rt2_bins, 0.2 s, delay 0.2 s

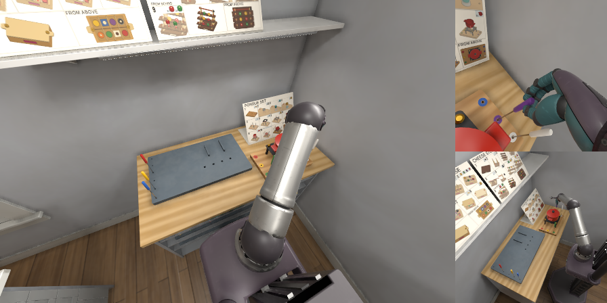R 459 -610 214, 1 -7 -100, 33 -94 7, 2, tips 16 38 124, 24 59 126, 6 51 124, -10 38 58, -22 41 51. Base. Camera 14 120 832, 60 -26 -76, -39 -92 0

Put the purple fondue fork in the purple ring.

0 126 128 125 126 125 129 255 128 128 128 128 128 128 128 128 128 128 128 128 128 128 128 128 128 128
